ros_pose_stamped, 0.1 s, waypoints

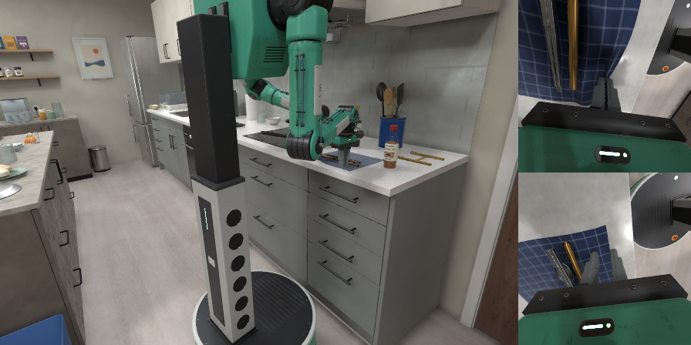R 407 -172 24, 0 0 -100, -99 16 0, 20. L 439 -11 13, -1 1 -100, -99 16 1, 2. Base. Camera -603 -831 414, 59 73 -34, 76 -65 -5
right_pose: {position: {x: 0.4074, y: -0.1722, z: 0.0244}, orientation: {x: 0.649, y: -0.761, z: -0.001, w: 0.001}}
right_gripper: {position: 0.0200}
left_pose: {position: {x: 0.4389, y: -0.0107, z: 0.0131}, orientation: {x: 0.647, y: -0.762, z: -0.005, w: 0.001}}
left_gripper: {position: 0.0020}
base: {forward: 0.0000, left: 0.0000, turn_left: 0.000}

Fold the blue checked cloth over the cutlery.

right_pose: {position: {x: 0.4076, y: -0.1723, z: 0.0104}, orientation: {x: 0.648, y: -0.761, z: 0.007, w: 0.001}}
left_pose: {position: {x: 0.4391, y: -0.0094, z: 0.0094}, orientation: {x: 0.648, y: -0.762, z: -0.002, w: -0.003}}
left_gripper: {position: 0.0051}
base: {forward: 0.0005, left: 0.0000, turn_left: 0.000}
